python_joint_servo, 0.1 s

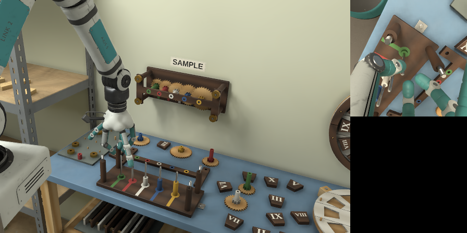R joints 24 27 122 0 30 11, 459 -179 125, 1 0 -100, 82 -58 1, 21, tips 0 -20 145, 109 -36 132, 10 15 145, -11 14 145, -109 -36 132. Torso joints 778. Base. Camera -422 -462 688, 90 10 -43, 14 -99 6
arm.servo_j([0.424, 0.463, 2.138, 0.004, 0.530, 0.187])
arm.gripper.move(0.021)
arm.move_thumb(0.000, -0.020, 0.145)
arm.move_index(0.109, -0.036, 0.132)
arm.move_middle(0.010, 0.015, 0.145)
arm.move_ring(-0.011, 0.014, 0.145)
arm.move_little(-0.109, -0.036, 0.132)
torso.move(0.778)
base.move(0.000, 0.000, 0.000)

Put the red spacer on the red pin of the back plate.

arm.servo_j([0.328, 0.418, 2.128, 0.008, 0.594, 0.337])
arm.gripper.move(0.027)
arm.move_thumb(0.000, -0.022, 0.146)
arm.move_index(0.113, -0.037, 0.129)
arm.move_middle(0.012, 0.017, 0.147)
arm.move_ring(-0.013, 0.017, 0.147)
arm.move_little(-0.113, -0.037, 0.129)
